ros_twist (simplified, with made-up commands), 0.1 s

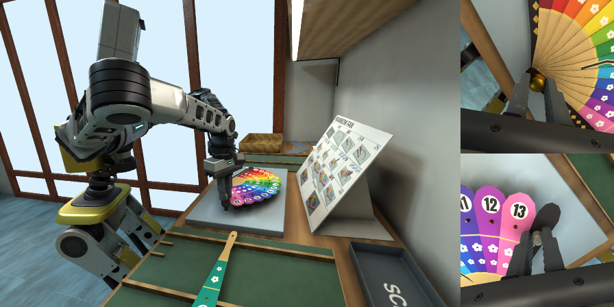R 403 -198 893, 0 0 -100, -76 -65 0, 14. L 401 -22 896, 0 0 -100, 59 -81 0, 20. Base. Camera 389 -778 1186, 6 96 -27, 100 -7 -4

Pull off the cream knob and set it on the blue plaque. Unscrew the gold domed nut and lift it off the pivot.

right_twist: {linear: {x: -0.004, y: -0.002, z: 0.010}, angular: {x: 0.00, y: 0.00, z: 0.00}}
right_gripper: {position: 0.000}
left_twist: {linear: {x: 0.000, y: 0.000, z: -0.010}, angular: {x: 0.00, y: 0.00, z: 0.00}}
left_gripper: {position: 0.000}
cmd_vel: {linear: {x: 0.000, y: 0.000}, angular: {z: 0.00}}
